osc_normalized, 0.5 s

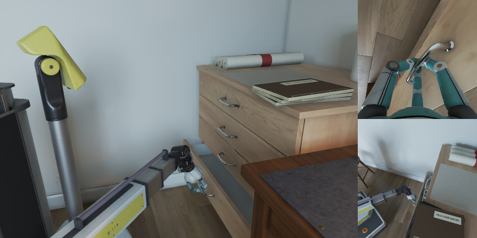R 321 648 301, 38 20 -90, 80 41 43, 0, tips 0 -7 145, 5 3 145, -5 3 145. Camera 463 -471 1100, -20 91 -35, 98 21 -2

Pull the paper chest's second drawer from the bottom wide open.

[-0.558, -0.286, -0.003, 0.000, 0.000, 0.002, 0.66, 0.000, 0.000, 0.000, 0.000, 0.000, 0.000, 0.000, 0.000, 0.000]
